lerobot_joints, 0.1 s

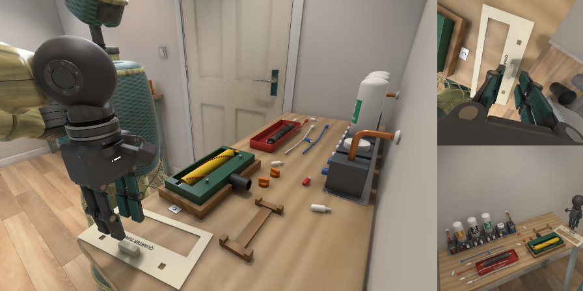R joints 119 52 74 112 109 90 37, 667 -228 84, 0 0 -100, 34 -94 0, 30. Torso joints 444. Camera 984 -297 335, -66 63 -41, 70 71 -3
{"j1.pos": 119.3, "j2.pos": 52.3, "j3.pos": 73.5, "j4.pos": 111.9, "j5.pos": 108.9, "j6.pos": 90.1, "j7.pos": 37.4, "grip.pos": 27, "t1.pos": 443.9}

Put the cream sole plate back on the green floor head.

{"j1.pos": 116.9, "j2.pos": 52.8, "j3.pos": 72.7, "j4.pos": 113.3, "j5.pos": 106.4, "j6.pos": 87.8, "j7.pos": 38.1, "grip.pos": 27, "t1.pos": 443.0}
